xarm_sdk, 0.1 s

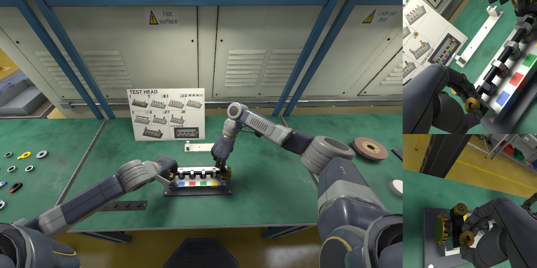R 451 -105 123, 0 0 -100, -84 55 0, 18, tips 13 31 124, 24 63 125, 6 64 124, -10 40 62, -21 39 56. L 392 124 122, -1 1 -100, -92 39 1, 17, tips 17 -30 124, 24 -61 124, 6 -63 124, -10 -40 63, -21 -39 57. Base. Camera 111 -1 711, 66 -1 -75, -2 -100 0
right.set_servo_cartesian([451.4, -105.2, 122.6, -179.8, -0.2, -123.2])
right.set_gripper_position(160)
right.move_thumb(13.0, 30.6, 123.5)
right.move_index(24.1, 63.4, 125.0)
right.move_middle(6.2, 63.9, 124.1)
right.move_ring(-9.8, 40.2, 62.1)
right.move_little(-20.8, 39.4, 56.3)
left.set_servo_cartesian([391.9, 123.6, 122.1, 179.4, 0.5, -113.2])
left.set_gripper_position(150)
left.move_thumb(17.0, -30.2, 123.6)
left.move_index(24.0, -61.2, 124.4)
left.move_middle(5.7, -63.1, 124.0)
left.move_ring(-9.7, -40.2, 62.8)
left.move_little(-20.9, -39.3, 57.2)
base.move(0.0, 0.0, 0.0)

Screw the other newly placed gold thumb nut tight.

right.set_servo_cartesian([451.4, -105.0, 123.1, -179.8, -0.2, -146.7])
right.set_gripper_position(27)
right.move_thumb(18.0, 53.6, 115.5)
right.move_index(22.1, 50.4, 121.0)
right.move_middle(5.2, 53.9, 120.1)
right.move_ring(-9.8, 40.2, 59.1)
right.move_little(-20.8, 39.4, 54.3)
left.set_servo_cartesian([391.8, 124.5, 121.9, 179.7, 0.0, -136.7])
left.set_gripper_position(21)
left.move_thumb(17.0, -52.2, 115.5)
left.move_index(22.3, -51.5, 121.0)
left.move_middle(5.7, -52.0, 120.0)
left.move_ring(-9.7, -40.2, 60.5)
left.move_little(-20.4, -40.0, 56.1)
base.move(0.1, 0.0, 0.0)
